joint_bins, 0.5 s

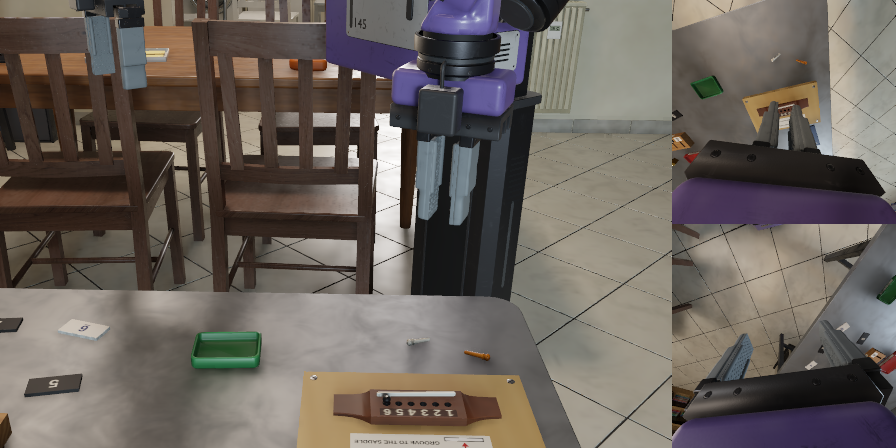R joints 116 -1 63 52 94 104 -167, 587 11 241, 0 0 -100, 0 100 0, 94. L joints 139 -1 -42 93 51 -71 -4, 475 485 188, -1 -1 -100, -47 88 0, 18. Torso joints 630. Camera 909 889 427, -56 -72 -40, -80 61 1

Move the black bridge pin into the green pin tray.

128 128 128 128 128 128 128 255 59 161 139 42 140 121 210 49 128
